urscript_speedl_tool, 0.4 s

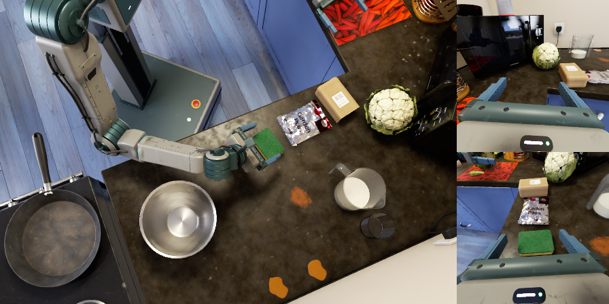R 110 1156 322, 67 57 48, 58 0 -82, 110. L 389 1126 725, 59 19 -79, -81 15 -57, 110. Camera 1243, 0 97 24, 100 0 0

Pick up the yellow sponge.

speedl(in_tool([-0.063, 0.003, 0.089, 0.00, 0.00, 0.00]), a=5) # right
rq_move(0) # right
speedl(in_tool([0.000, 0.000, 0.000, 0.00, 0.00, 0.00]), a=5) # left
rq_move(0) # left
